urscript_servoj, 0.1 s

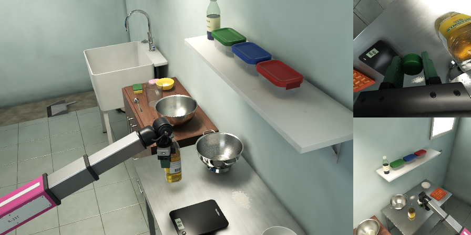R joints -1 108 159 206 0 -108 25, 801 21 198, 1 0 -100, 40 91 1, 36. Camera 471 -1266 1255, 25 81 -53, 94 -32 -6
servoj([-0.0229, 1.8878, 0.159, 0.206, 0.0034, -1.8813, 0.4403])
rq_move(158)

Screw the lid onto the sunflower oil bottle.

servoj([-0.0371, 1.9371, 0.172, 0.219, 0.0080, -1.9342, 0.4416])
rq_move(255)
